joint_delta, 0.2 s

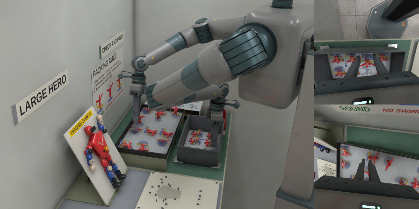R joints 78 17 -108 70 -79 58 26, 655 -35 138, -10 24 -96, 37 -89 -26, 13. L joints 55 -9 -107 94 -126 84 138, 319 -183 63, 0 0 -100, -47 88 0, 48. Torso joints 912. Base. Camera -278 1175 907, 51 -75 -41, -82 -57 2

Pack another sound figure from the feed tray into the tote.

R474483497470492484490500 L476499483457480469479496 B500500500
